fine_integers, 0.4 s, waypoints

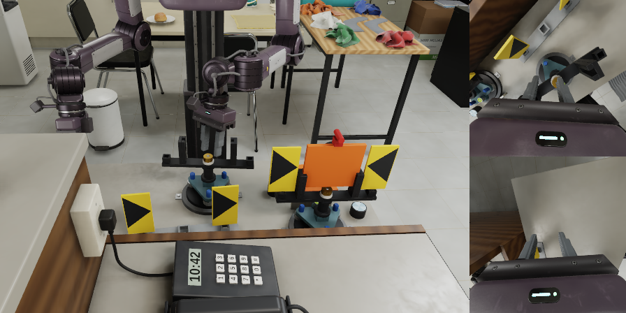R 375 -341 171, 34 0 -94, -94 1 -34, 44. L 360 11 192, 18 -9 -98, -70 -71 -6, 37. Base. Camera 1193 -2 764, -81 7 -58, 7 100 3
37461,-34072,17115,-20225,20334,-3562,4371,35999,1054,19237,28759,-11907,3132,3684,0,0,0

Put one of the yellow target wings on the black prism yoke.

37586,-33912,17137,-20236,20344,-3563,4371,43695,3241,20113,26201,-17155,3672,3684,22,-2,-2
